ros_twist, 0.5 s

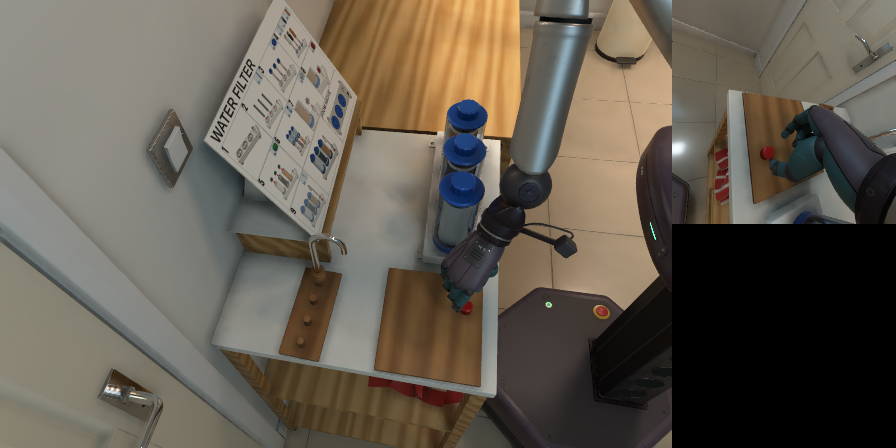R 396 142 66, 0 1 -100, 58 81 1, 24, tips 15 19 124, 15 74 126, 7 43 74, -10 40 66, -22 39 60. Base. Camera 484 546 868, 19 -54 -82, -98 -20 -9

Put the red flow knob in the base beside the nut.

twist: {linear: {x: -0.004, y: -0.003, z: -0.067}, angular: {x: -0.02, y: 0.00, z: 0.00}}
gripper: {position: 0.015}
thumb: {thumb_x: 0.000, thumb_y: 0.011, thumb_z: -0.001}
index: {index_x: 0.000, index_y: -0.016, index_z: -0.001}
middle: {middle_x: 0.000, middle_y: 0.000, middle_z: 0.000}
ring: {ring_x: -0.002, ring_y: 0.000, ring_z: 0.000}
little: {little_x: 0.001, little_y: 0.000, little_z: 0.001}
cmd_vel: {linear: {x: 0.000, y: 0.000}, angular: {z: 0.000}}
